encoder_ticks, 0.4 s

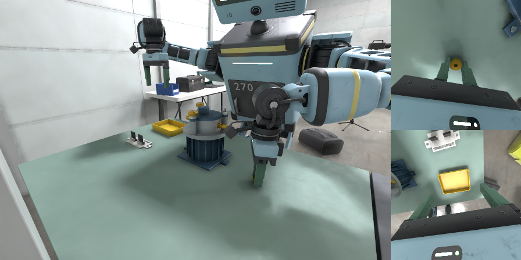R joints 142 62 -96 118 -73 98 -124, 429 -296 222, 0 0 -100, 0 -100 0, 110. L joints 111 42 -94 103 82 -82 -1, 506 201 19, 0 -1 -100, -88 -48 0, 28. Torso joints 379. Base. Camera 915 335 311, -71 -61 -36, -65 76 -1
3666,2756,960,3391,1212,3163,642,110,3313,2531,980,3217,2985,1118,2042,28,379,0,0,2048

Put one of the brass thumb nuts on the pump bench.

3665,2756,960,3391,1212,3163,642,110,3308,2530,978,3214,2980,1122,2042,22,379,0,0,2048
